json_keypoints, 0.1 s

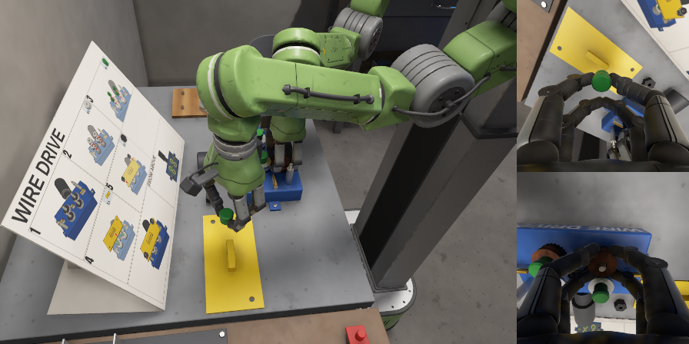R 345 105 60, 0 0 -100, -7 100 0, 10, tips 21 -11 144, 18 15 145, -18 15 145, -18 -16 144. L 462 278 126, 0 1 -100, 56 -83 0, 12, tips 18 12 145, 18 -16 146, -18 -5 143, -18 5 143. Base. Camera 498 650 635, -13 -66 -74, -99 13 6
{"right": {"points": [344.7, 104.6, 180.4, 345.9, 90.1, 60.4, 343.8, 120.2, 60.5], "thumb": [21.5, -11.1, 143.8], "index": [18.4, 15.1, 145.0], "middle": [-18.4, 14.9, 144.7], "ring": [-18.4, -16.4, 144.5]}, "left": {"points": [461.8, 277.1, 246.2, 471.0, 264.4, 126.1, 452.8, 291.1, 126.3], "thumb": [18.5, 12.3, 145.3], "index": [18.4, -16.0, 145.8], "middle": [-18.4, -4.6, 143.2], "ring": [-18.4, 4.7, 143.3]}, "base": [0.0, 0.0, 0.000]}

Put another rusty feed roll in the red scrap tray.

{"right": {"points": [347.0, 104.3, 184.3, 347.4, 94.2, 64.3, 346.1, 114.2, 64.3], "thumb": [17.9, 16.8, 126.3], "index": [18.4, -28.2, 114.1], "middle": [-18.4, -27.1, 115.3], "ring": [-18.4, 26.7, 115.5]}, "left": {"points": [462.6, 277.3, 245.8, 468.2, 269.6, 125.8, 456.9, 286.1, 125.9], "thumb": [18.5, -16.5, 127.5], "index": [18.4, 27.1, 116.8], "middle": [-18.4, 29.3, 117.3], "ring": [-18.4, -29.3, 117.4]}, "base": [0.1, 0.1, 0.000]}
